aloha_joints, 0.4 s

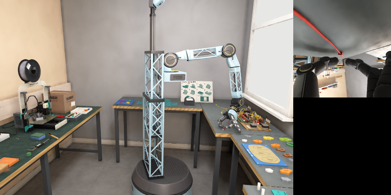R joints 17 76 -6 96 -38 50 87, 443 -323 25, -65 -36 -67, 37 -92 13, 17, tips 0 -21 158, 30 125 157, 0 19 160, -30 123 159. Torso joints 740. Base. Camera -506 -1774 635, 19 96 -21, 98 -19 0
[0.292, 1.326, -0.105, 1.672, -0.659, 0.869, 1.515, 0.11, 0.000, -0.021, 0.158, 0.030, 0.125, 0.157, 0.000, 0.019, 0.160, -0.030, 0.123, 0.159, 0.740, 0.000, 0.000, 0.000]

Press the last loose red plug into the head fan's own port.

[0.270, 1.319, -0.107, 1.698, -0.709, 0.843, 1.532, 0.12, 0.000, -0.021, 0.157, 0.030, 0.125, 0.156, 0.000, 0.019, 0.160, -0.030, 0.125, 0.156, 0.738, 0.000, 0.000, 0.001]
